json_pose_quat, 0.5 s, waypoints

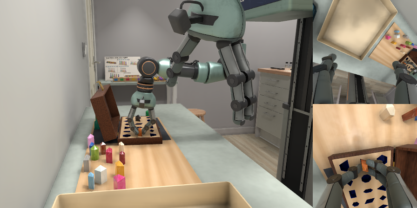R 410 -234 54, 12 -3 -99, 98 -15 12, 7, tips 0 -13 145, 12 11 146, -12 12 146. L 363 282 279, 0 -26 -97, 50 -84 23, 126, tips 0 75 145, 12 -74 147, -12 -74 147. Base. Camera 505 658 348, -17 -96 -21, -98 17 0
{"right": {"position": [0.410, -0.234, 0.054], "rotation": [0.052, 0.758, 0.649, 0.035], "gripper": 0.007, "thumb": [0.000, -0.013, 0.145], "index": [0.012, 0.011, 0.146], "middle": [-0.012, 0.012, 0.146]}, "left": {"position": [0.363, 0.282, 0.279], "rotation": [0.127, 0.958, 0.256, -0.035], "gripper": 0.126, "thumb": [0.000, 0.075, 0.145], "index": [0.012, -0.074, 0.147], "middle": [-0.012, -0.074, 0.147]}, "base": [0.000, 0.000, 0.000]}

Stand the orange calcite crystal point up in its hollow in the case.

{"right": {"position": [0.406, -0.240, 0.059], "rotation": [0.057, 0.759, 0.648, 0.028], "gripper": 0.019, "thumb": [0.000, -0.020, 0.145], "index": [0.012, 0.019, 0.147], "middle": [-0.012, 0.020, 0.146]}, "left": {"rotation": [0.126, 0.958, 0.256, -0.034]}}
